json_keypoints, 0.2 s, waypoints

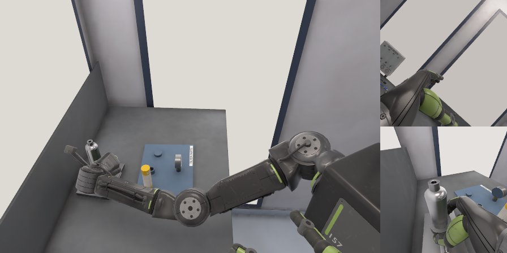R 516 -650 75, 27 -57 -77, -89 -45 2, 51, tips 15 12 125, 24 79 126, 6 78 126, -10 41 57, -22 41 52. L 353 -23 503, 17 -98 -2, -96 -16 -23, 96, tips 15 12 123, 21 -106 124, 4 -106 125, -13 -107 122, -28 -104 102. Base. Camera 527 105 851, -33 -68 -65, -90 44 0
{"right": {"points": [483.6, -581.0, 167.8, 548.1, -633.6, 74.2, 484.6, -665.8, 75.7], "thumb": [15.0, 12.3, 124.6], "index": [23.6, 78.9, 125.8], "middle": [5.8, 78.0, 125.6], "ring": [-9.9, 41.5, 56.9], "little": [-21.5, 41.0, 51.8]}, "left": {"points": [332.6, 95.2, 506.2, 297.9, -32.4, 489.7, 409.1, -13.4, 516.8], "thumb": [15.0, 12.0, 123.1], "index": [21.1, -105.7, 124.2], "middle": [4.0, -106.2, 125.3], "ring": [-12.6, -106.9, 121.5], "little": [-28.2, -104.4, 102.2]}, "base": [0.0, 0.0, 0.000]}

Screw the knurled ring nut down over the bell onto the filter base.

{"right": {"points": [489.0, -578.0, 167.8, 542.9, -637.5, 74.3, 491.1, -659.6, 75.4], "thumb": [16.2, 29.2, 122.6], "index": [22.6, 68.5, 124.5], "middle": [5.6, 67.9, 123.4], "ring": [-10.0, 42.0, 56.4], "little": [-21.1, 41.0, 51.8]}, "left": {"points": [332.7, 95.4, 506.0, 298.1, -32.2, 489.6, 409.2, -13.2, 516.9]}, "base": [0.0, 0.1, 0.000]}
